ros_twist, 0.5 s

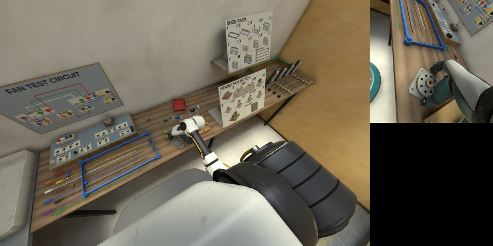R 406 -182 827, 0 0 -100, 64 77 0, 84, tips 15 -3 124, 24 96 126, 6 97 126, -10 40 63, -21 39 58. Base. Head -29 55. Camera 53 -37 1553, 50 -28 -82, -49 -87 0

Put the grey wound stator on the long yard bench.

twist: {linear: {x: 0.001, y: -0.001, z: 0.043}, angular: {x: 0.00, y: 0.00, z: 0.00}}
gripper: {position: 0.084}
thumb: {thumb_x: 0.000, thumb_y: 0.000, thumb_z: 0.000}
index: {index_x: 0.000, index_y: 0.000, index_z: 0.000}
middle: {middle_x: 0.000, middle_y: 0.000, middle_z: 0.000}
ring: {ring_x: 0.000, ring_y: 0.000, ring_z: 0.003}
little: {little_x: 0.000, little_y: 0.000, little_z: 0.000}
cmd_vel: {linear: {x: 0.000, y: 0.000}, angular: {z: 0.000}}
head: {pan: 0.00, tilt: 0.00}
